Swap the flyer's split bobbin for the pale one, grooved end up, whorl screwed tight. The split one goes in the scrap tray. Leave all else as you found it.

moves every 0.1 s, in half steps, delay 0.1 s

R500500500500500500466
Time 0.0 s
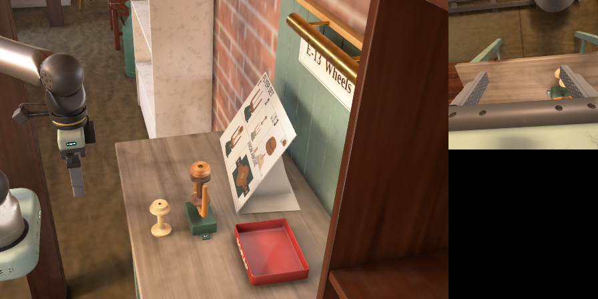C533 R425660469500600500474500597110e351614519

R504502505500506500500
R513504512500518500500
R527506528500536500500
R540510543500558500500
R550514553500572500500
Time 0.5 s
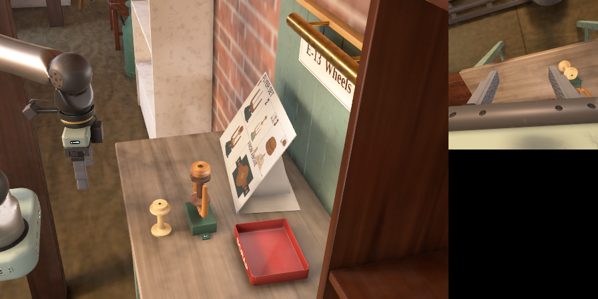C533 R429661473500600500495500600076e352614519

R555514557500578500500
R557514561500582500500
R557516561501584498500
R557516561501584498500
R555516559500584500500
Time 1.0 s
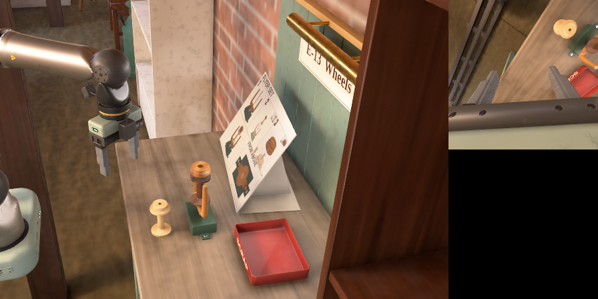C533 R445665489500600500566500575076e359615519

R557516561500582500500
R557514561501582498500
R557516561501584498500
R555516559500584500500
R557516561500584500500
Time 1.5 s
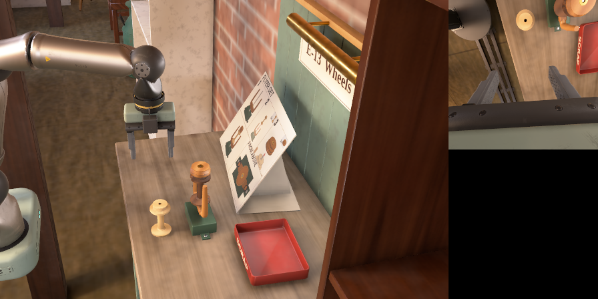C533 R461669506500600500600500505076e370617519

R557514561500582500500
R557514561501582498500
R557516561500584497500
R555520557498584499500
R555528557500582500500
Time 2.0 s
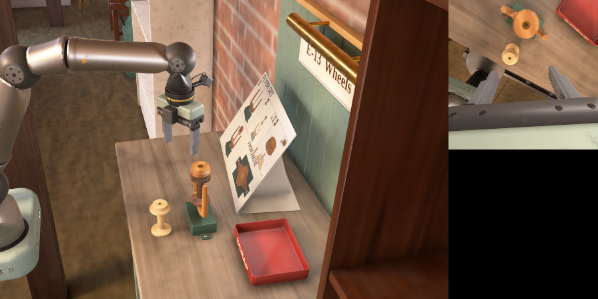C533 R476674523500600500573500431076e385622524

R545542547500572500500
R530556533501558498500
R516554519501538498500
R505538506500520500500
R502520501
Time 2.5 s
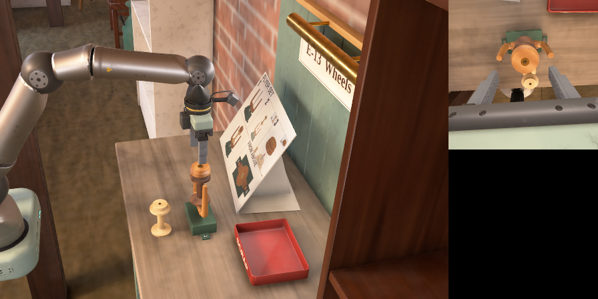C533 R485686533500600500527500404076e395628529

R500506500
R500502500
R500500500
hold
R501504498500504500500
R502514497500510500500e502500494
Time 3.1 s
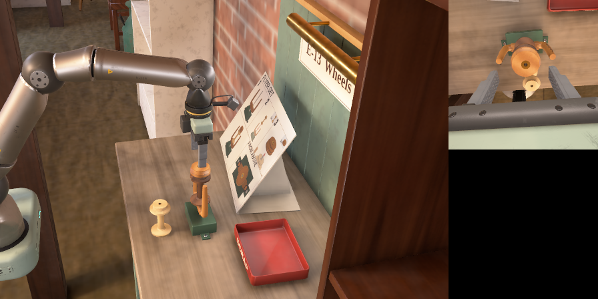C533 R485688533500600500526500403076e395628530

R505528496500514500500e504502495
R505540496500518500493e506506512
R506540499500514500500e504506521
R502530501500506500500
R500516497
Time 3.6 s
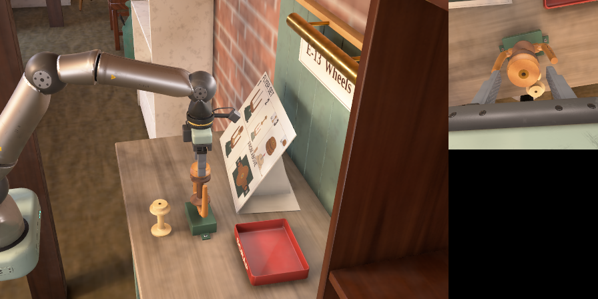C533 R487696532500600500513500401069e397629531

hold
R500500500
R502500501498500499471
hold
R500500500
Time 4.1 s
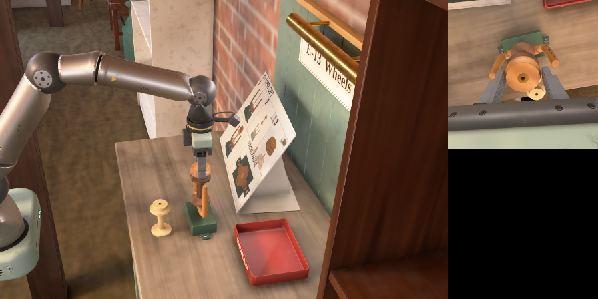C533 R486698532500600500513500401052e397629532

hold
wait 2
R500500500500464500500
R500500500500428500500
R500500500500406500500
R500500500500394500500
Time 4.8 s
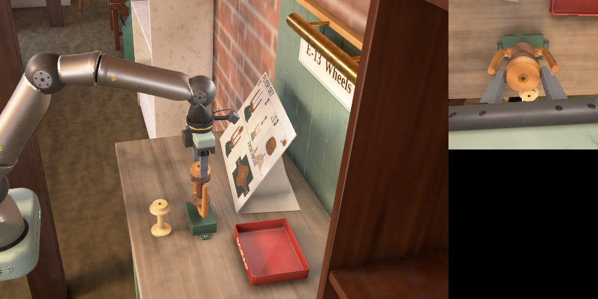C533 R486698532500600500538500407052e397629531

R500500500500392500500
R500500500500392500500
R500500500500390500500
R499500502500390500500
R499500502500392500500
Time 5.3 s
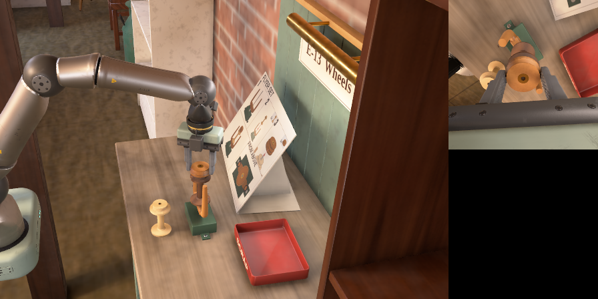C533 R487698532500600500599500485052e397629526

R499500502500392500500
R499500502502392501500e504504475
R499500502502392501500
R499500502500390500500
R499500502500390500500
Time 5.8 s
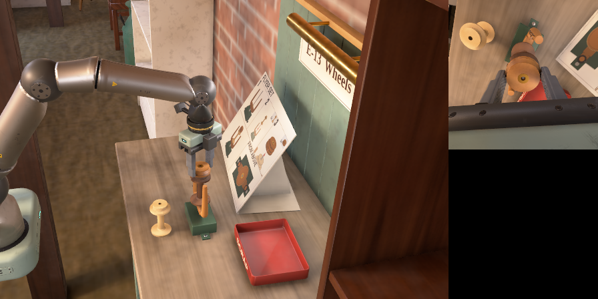C533 R487698532500600500563500578052e397629521

R499500502499392502500
R497500500499392502500
R497500500500392500500
R498500499500392500500
R498500499500392500500e506506475
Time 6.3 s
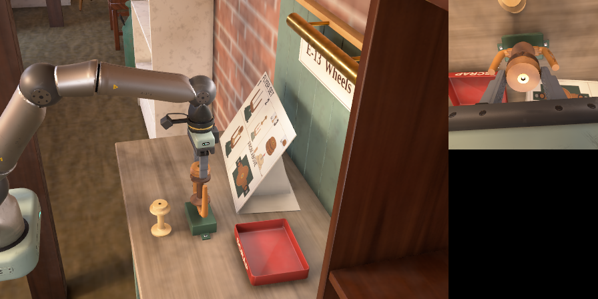C533 R487698532500600500464500593052e398630516

R498500499499392502500
R498500499500390500500
R498500499500390500500
R500500500500392500500
R500500500500392500500
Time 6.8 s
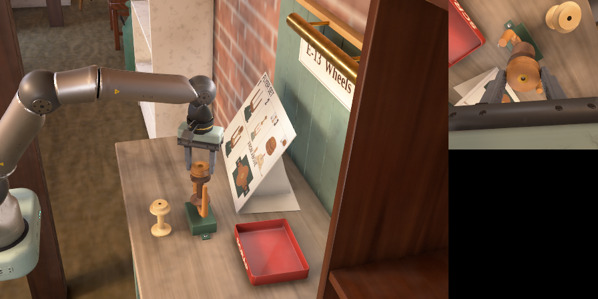C533 R487698532500600500401500515052e399632510

R500500500500392500500
R500500500500392500500e506510472
R500500500500392500500
R500500500500392500500
R500500500500392500500
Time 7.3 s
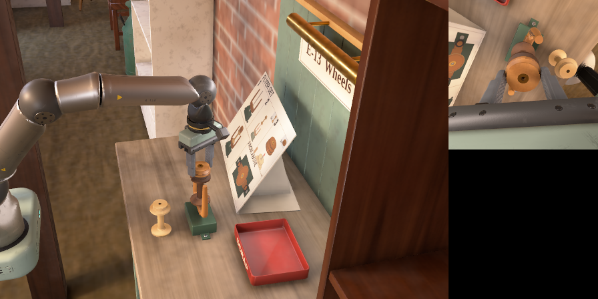C533 R487698532500600500437500422052e401634504

R500500500500392500500
R500500500500402500500
R500500500500418500500e509520472
R500500500500452500500
R500500500500484500500
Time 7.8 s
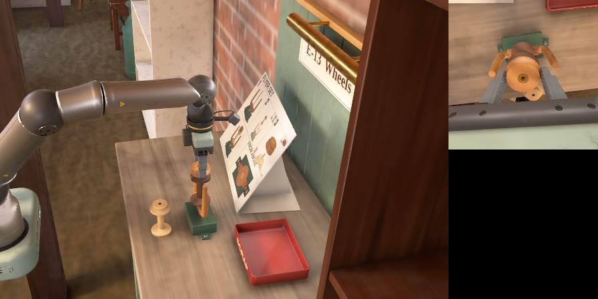C533 R486698532500600500527500404052e403638497

hold
hold
R500500500500500500510
hold
hold
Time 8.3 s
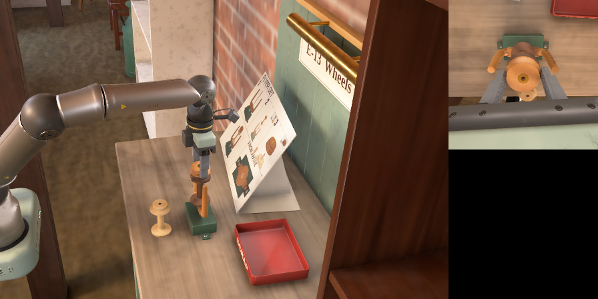C533 R486698532500600500534500406052e404639496

hold
R500500500500506500500
R500500500500536500500
R502500501500570500500
R500500503500592500500
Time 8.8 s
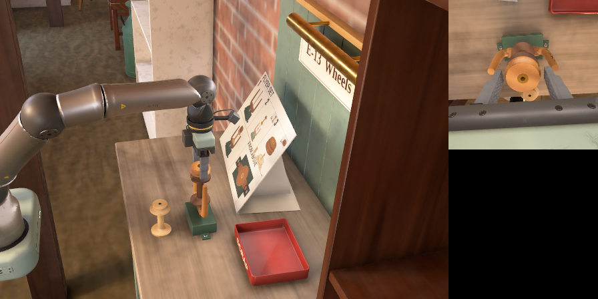C533 R487698532500600500522500403062e403638497

R500500500500602500500
R498500499500608500500
R500500500500608500500e491488518
R500500500500608500500
R500500500500608500500
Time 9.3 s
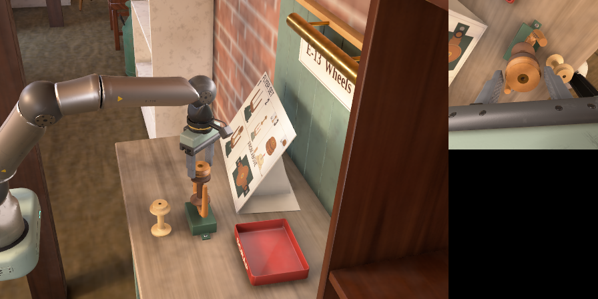C533 R487698532500600500432500427062e401634503

R500498500500610500500
R500500500500608500500
R500500500500608500500
R500500500500608500500
R500500500500608500500
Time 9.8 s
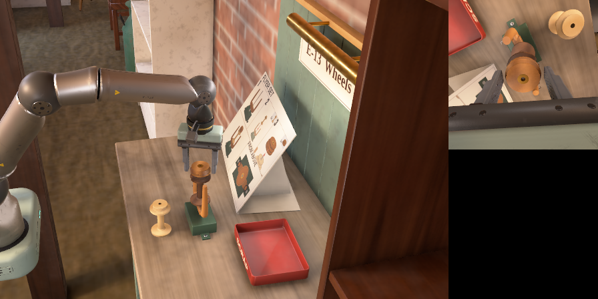C533 R487698532500600500403500522062e399631510

R500500500499608502500e498498516
R500500500499608502500
R500500500500608500500
R499498502500608500500
R500500500500610500500
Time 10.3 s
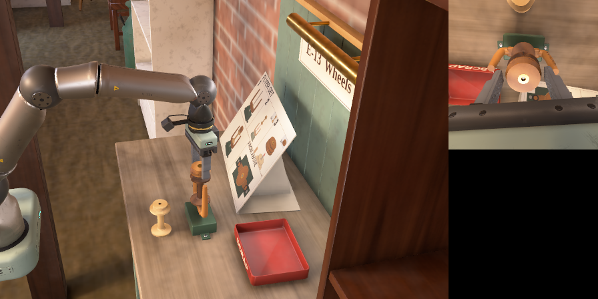C533 R487698532500600500470500595062e398630516

R501500498500610500500
R500500500500608500500
R500500500500608500500
R500500500500608500500
R500500500500608500500e497498510
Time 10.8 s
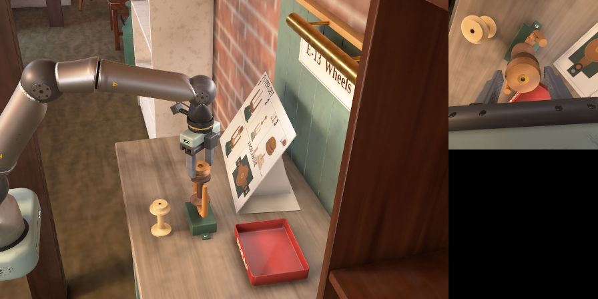C533 R487698532500600500568500573062e397629521

R500500500500608500500
R500502500500608500500
R499500502500608500500
R500500500500608500500
R501500498500608500500
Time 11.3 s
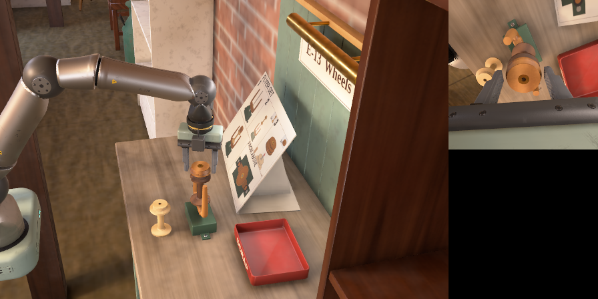C533 R486698532500600500598500478062e397629526

R500500500500610500500
R500500500500608500500
R500500500500598500500
R500500500500582500500
R500500500499548502500
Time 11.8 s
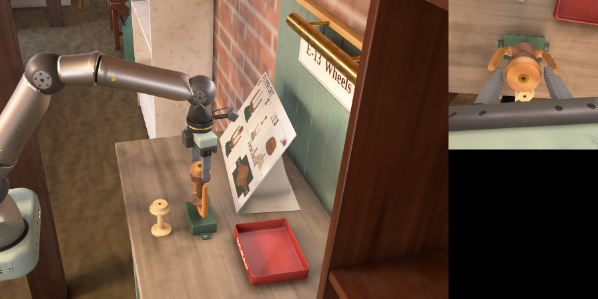C533 R487698532500600501533501406062e397629531

hold
hold
R500500500498500499478
R500500500
hold
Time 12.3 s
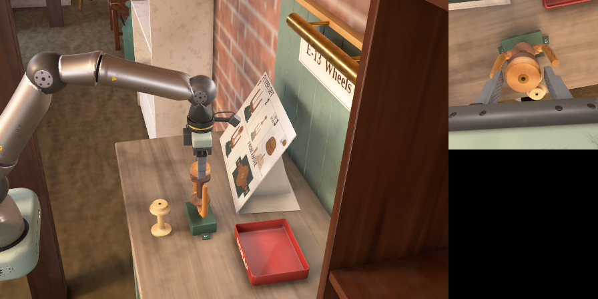C533 R487698532500600500512500401062e397629532

hold
hold
hold
hold
hold
R500500500500494500500
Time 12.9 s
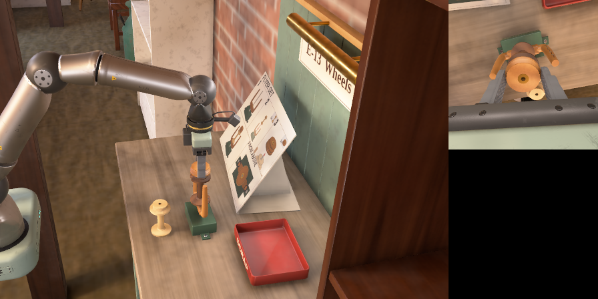C533 R487698532500600499512499401052e397629532

R500500500500464500500
R500500500502430501500
R500500500502408501500
R500500500500396500500
R500500500501392498500
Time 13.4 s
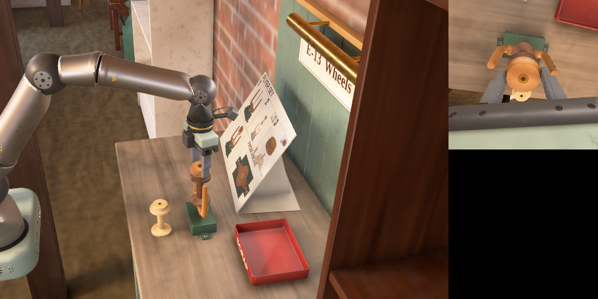C533 R487698532500600500555500417052e397629530

R500500500502392501500
R499500502500392500500
R499500502500392500500e501500476
R500500500500392500500
R500500500500392500500
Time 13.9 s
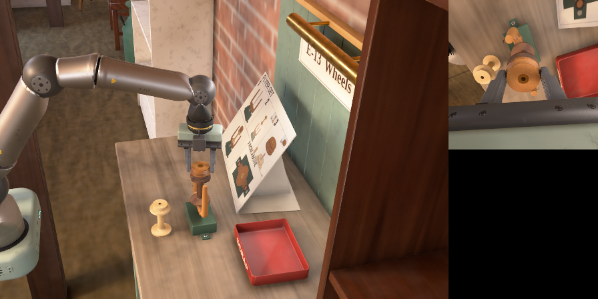C533 R487698532500600500600500506051e397629525

R500500500500392500500
R500500500500390500500
R500500500499390502500
R500500500500392500500
R500500500500392500500
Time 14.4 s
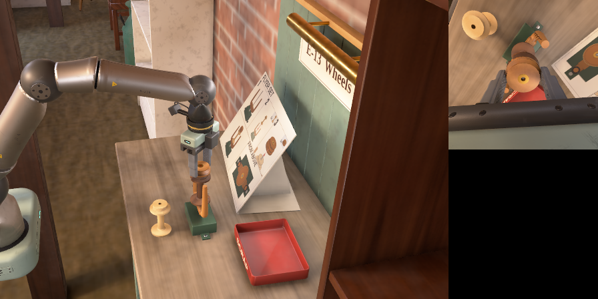C533 R487698532500600500544500590051e397629520

R500500500499392502500
R500500500500392500500
R500500500500392500500e504506475
R500500500500390500500
R500500500500390500500
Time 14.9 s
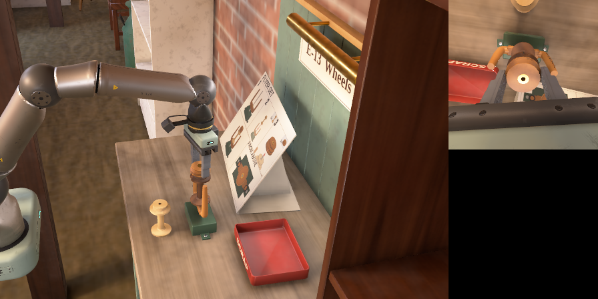C533 R487698532500600500445500584051e398630515

R500500500500392500500
R500500500500392500500
R500500500500392500500
R500500500500392500500
R500500500500392500500e506510472
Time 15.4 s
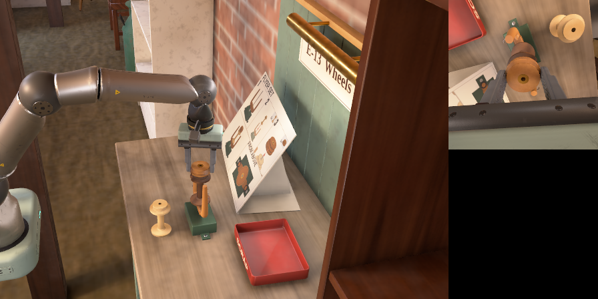C533 R487698532500600500400500494051e399632509

R500500500500392500500
R500500500500392500500
R499500502500390500500
R499500502500390500500
R500500500500394500500
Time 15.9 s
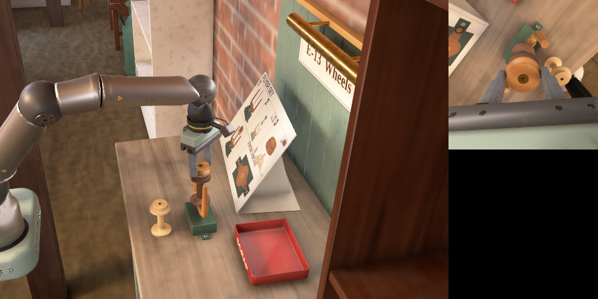C533 R487698532500600500455500411051e401635503

R500500500502404501500
R500500500502418501500e510520470
R500500500500452500500
R500500500500484500500
hold
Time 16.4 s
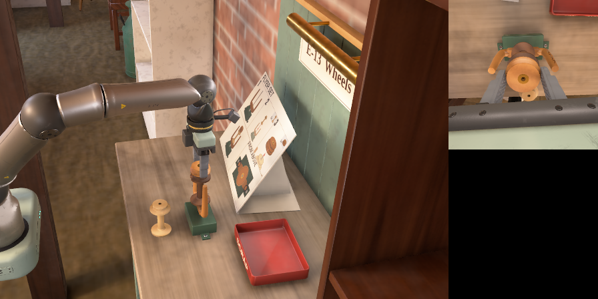C533 R487697532500600500532500405051e403639497

hold
R500500500500500500511
hold
hold
hold
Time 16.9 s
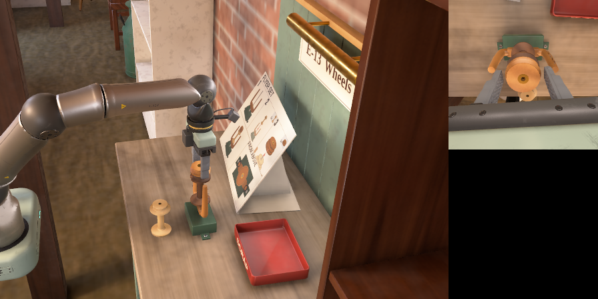C533 R487697532500600500534500406062e404639496

R500500500500520500500
R500500500500554500500
R499500502500582500500
R500500500500598500500
R500500500500606500500e491488518
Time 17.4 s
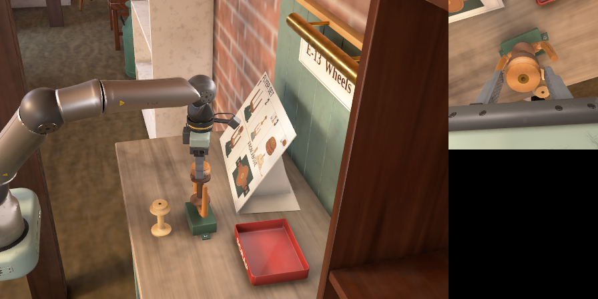C533 R487698532500600500487500401062e402637499

R500498500500608500500
R500500500500608500500
R500500500500608500500
R500500500500608500500
R500500500500608500500
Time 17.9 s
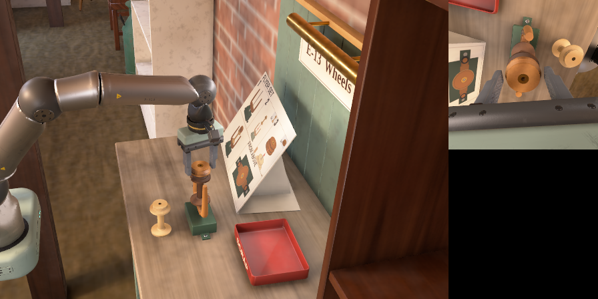C533 R487698532500600500408500461062e400633505

R500500500500608500500
R500500500500608500500
R500500500500608500500e497496518
R500500500499608502500
R500498500500610500500
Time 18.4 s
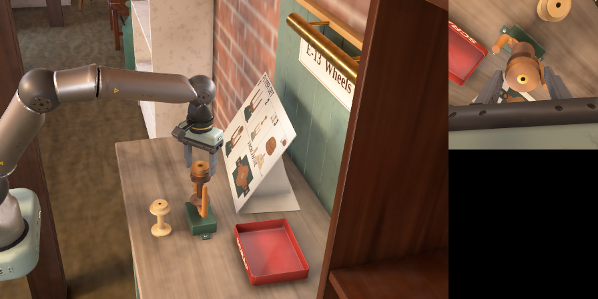C533 R487698532500600500420500560062e399631512

R500498500500610500500
R498500499500608500500
R500502500500608500500
R499500502500608500500
R500500500500608500500
